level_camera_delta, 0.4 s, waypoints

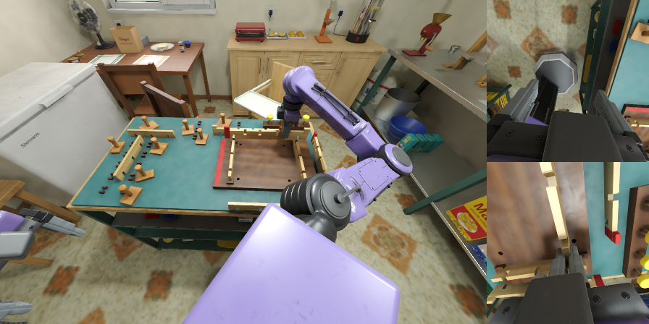R 169 445 502, 0 100 0, 4 0 100, 9. L -320 312 33, 0 100 0, 16 0 99, 94. Base. Head -52 52. Camera 563, 0 78 62, 100 0 0

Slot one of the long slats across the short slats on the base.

R500508500500500500491 L500500500 B500500500
